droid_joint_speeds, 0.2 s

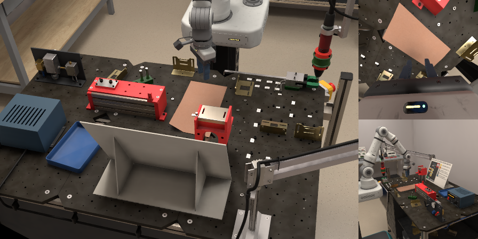R joints -8 23 118 1 38 57, 508 64 158, 0 1 -100, -77 -64 -1, 34. Torso joints 576. Camera 1741 379 1125, -69 -24 -68, -27 96 -6

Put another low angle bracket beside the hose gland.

[0.59, -0.15, 0.27, -0.03, -0.12, -1.09, 0.69, 0.000]
